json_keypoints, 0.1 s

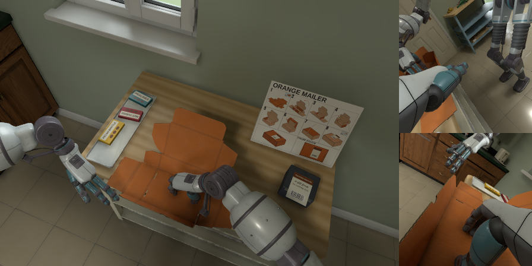R 585 -25 843, 0 0 -100, 18 98 0, 56, tips 21 20 153, 30 96 155, 6 96 154. L 492 324 872, 2 7 -100, 24 97 7, 35, tips 73 -128 92, 38 -177 119, 6 -189 126. Base. Camera 224 -156 1823, 55 15 -82, 34 -94 6
{"right": {"points": [585.3, -25.3, 963.2, 578.7, -62.5, 843.2, 592.1, 12.3, 843.3], "thumb": [21.0, 19.7, 153.4], "index": [29.7, 95.9, 154.8], "middle": [5.8, 96.4, 154.4]}, "left": {"points": [489.4, 315.7, 991.2, 498.3, 350.4, 873.4, 485.1, 297.1, 869.6], "thumb": [72.7, -127.7, 91.9], "index": [37.8, -177.1, 119.2], "middle": [6.4, -189.2, 126.1]}, "base": [0.0, 0.0, 0.000]}

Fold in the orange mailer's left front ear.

{"right": {"points": [585.0, -26.2, 951.9, 578.1, -63.1, 831.9, 591.3, 11.0, 832.0], "thumb": [22.1, 20.5, 153.3], "index": [30.6, 96.6, 154.4], "middle": [5.8, 97.2, 154.4]}, "left": {"points": [508.1, 288.3, 956.9, 520.4, 324.3, 839.8, 503.0, 272.1, 835.0], "thumb": [72.1, -127.9, 92.0], "index": [37.9, -177.2, 119.1], "middle": [6.3, -189.3, 126.0]}, "base": [0.1, -0.1, 0.000]}
